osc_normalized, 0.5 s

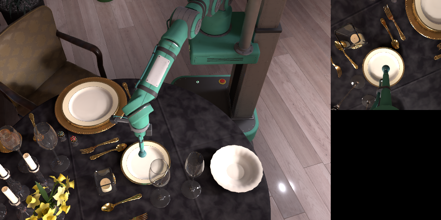R 408 668 62, 0 -1 -100, 0 -100 1, 40. Camera 327 1364 1307, -1 -59 -81, -100 2 0

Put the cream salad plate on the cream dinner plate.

[-0.016, 0.020, -0.019, 0.000, 0.000, 0.000, -1.00]
